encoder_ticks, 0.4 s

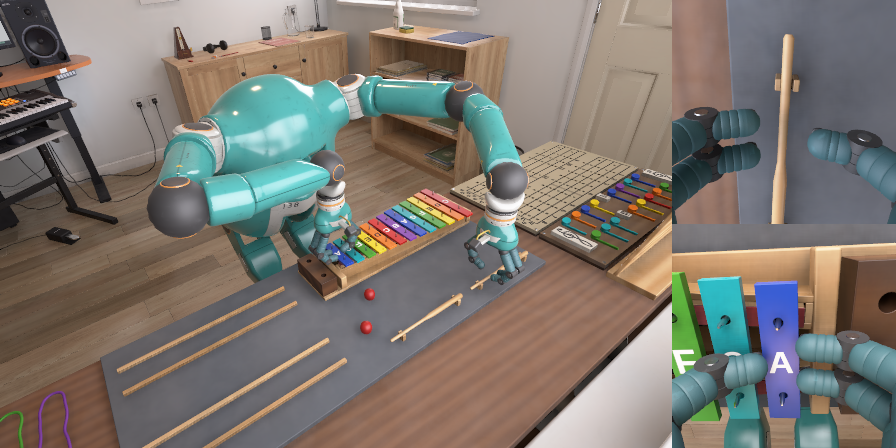R joints 116 58 -82 130 -88 78 12, 371 -74 68, -2 4 -100, -9 -100 -4, 16, tips 0 -18 130, 12 15 130, -12 15 130. L joints 118 48 -92 67 -78 78 -142, 633 146 42, -1 0 -100, -100 9 1, 27, tips 0 23 130, 12 -22 131, -12 -22 131. Torso joints 356. Base. Camera 956 -511 662, -66 49 -57, 64 77 -7
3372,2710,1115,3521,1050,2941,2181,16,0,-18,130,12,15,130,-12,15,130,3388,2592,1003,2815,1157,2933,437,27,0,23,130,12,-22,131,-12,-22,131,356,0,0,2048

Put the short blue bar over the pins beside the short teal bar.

3374,2713,1117,3522,1055,2943,2179,22,0,-22,129,12,19,130,-12,19,130,3369,2583,1001,2806,1148,2916,429,12,0,16,129,12,-13,131,-12,-13,131,355,0,0,2048
